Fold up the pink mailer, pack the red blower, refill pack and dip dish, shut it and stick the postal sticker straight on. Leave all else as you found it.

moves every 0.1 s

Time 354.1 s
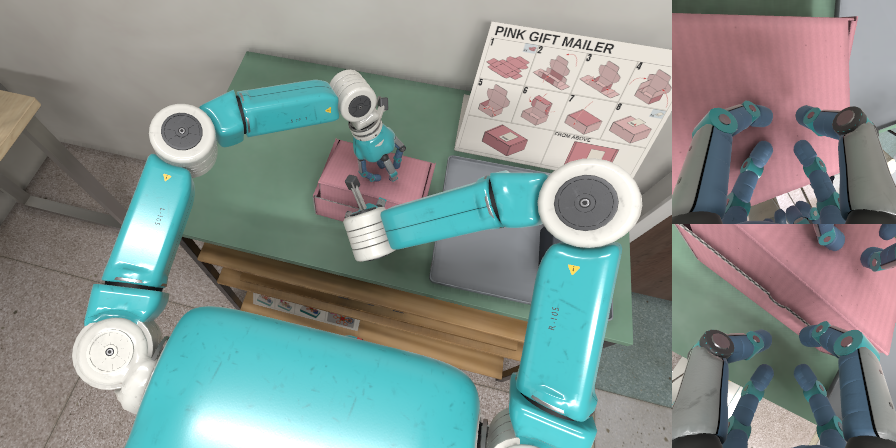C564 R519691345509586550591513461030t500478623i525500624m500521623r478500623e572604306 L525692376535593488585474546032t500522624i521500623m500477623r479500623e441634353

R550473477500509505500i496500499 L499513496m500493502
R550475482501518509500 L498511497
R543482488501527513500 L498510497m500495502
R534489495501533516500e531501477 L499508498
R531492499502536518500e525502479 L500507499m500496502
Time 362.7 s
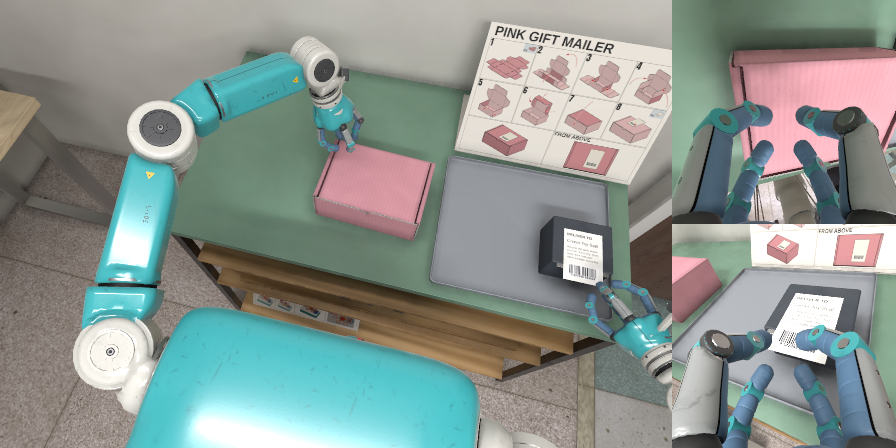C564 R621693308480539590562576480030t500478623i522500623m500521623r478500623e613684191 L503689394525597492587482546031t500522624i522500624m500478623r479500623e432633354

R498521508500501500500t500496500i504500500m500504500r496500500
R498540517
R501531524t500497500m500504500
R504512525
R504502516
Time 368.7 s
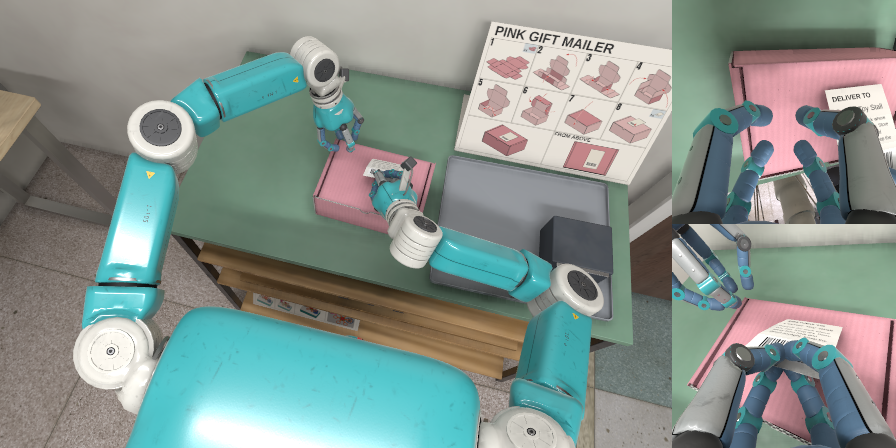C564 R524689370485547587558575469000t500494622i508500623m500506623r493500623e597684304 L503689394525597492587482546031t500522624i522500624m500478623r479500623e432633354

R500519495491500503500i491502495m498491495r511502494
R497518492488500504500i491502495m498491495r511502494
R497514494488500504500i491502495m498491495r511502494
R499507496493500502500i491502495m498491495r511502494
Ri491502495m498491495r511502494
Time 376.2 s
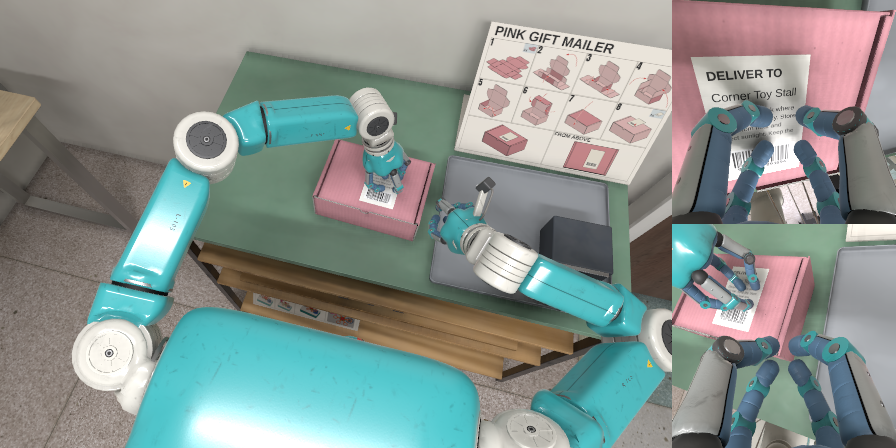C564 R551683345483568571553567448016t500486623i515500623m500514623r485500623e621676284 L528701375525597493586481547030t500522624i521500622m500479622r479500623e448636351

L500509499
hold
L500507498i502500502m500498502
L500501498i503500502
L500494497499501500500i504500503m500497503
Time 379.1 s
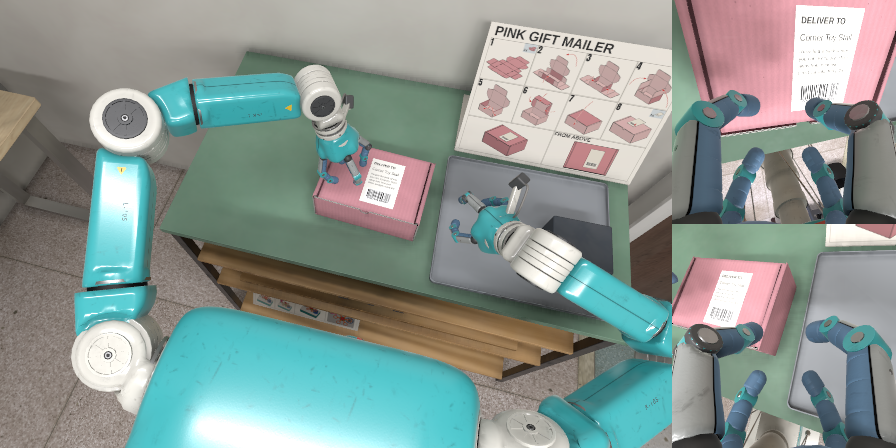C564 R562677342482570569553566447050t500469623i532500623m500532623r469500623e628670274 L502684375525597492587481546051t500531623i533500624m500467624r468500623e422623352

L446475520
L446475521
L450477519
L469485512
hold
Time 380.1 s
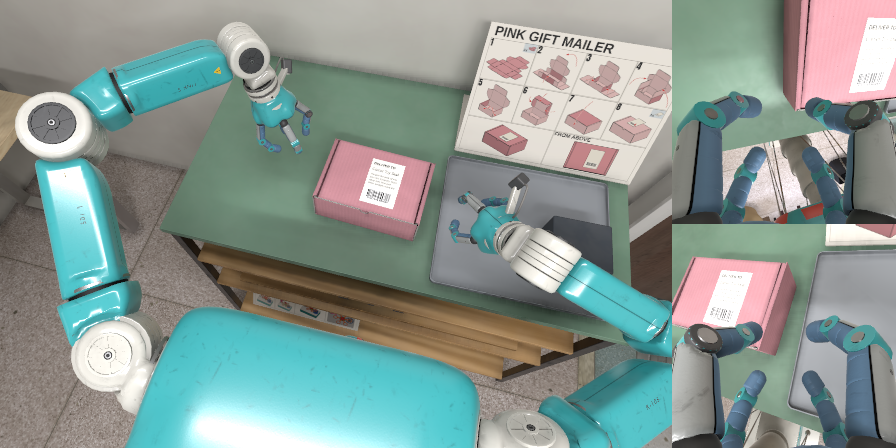C564 R562677342482570569553566447050t500469623i532500623m500532623r469500623e628669274 L476673384525597492587482546050t500531623i532500624m500468623r468500623e403620348

hold
hold
R500498499
hold
hold
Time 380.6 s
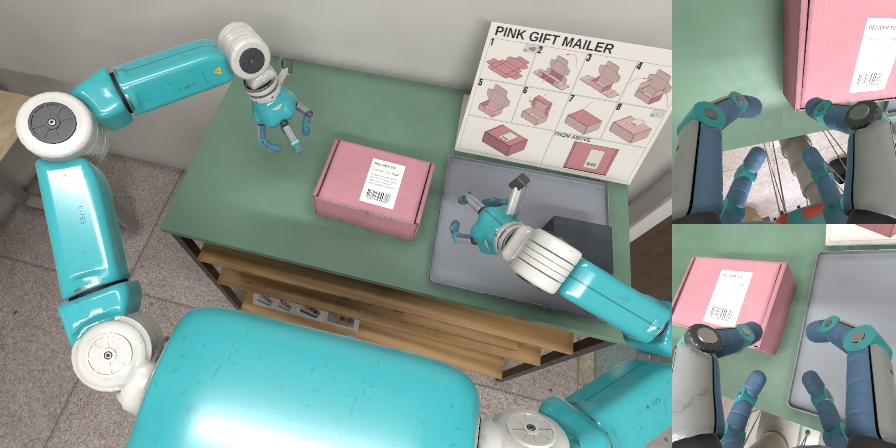C564 R562677342482570569553566447050t500469623i532500623m500532623r469500623e628669274 L476673384525597492587482546050t500531623i532500624m500468623r468500623e403620348

hold
hold
hold
hold
hold
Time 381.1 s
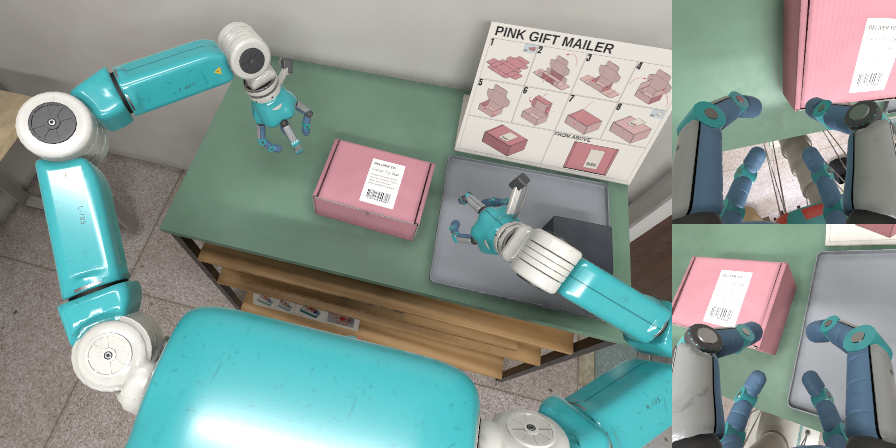C564 R562677342482570569553566447050t500469623i532500623m500532623r469500623e628669274 L476673384525597492587482546050t500531623i532500624m500468623r468500623e403620348

done
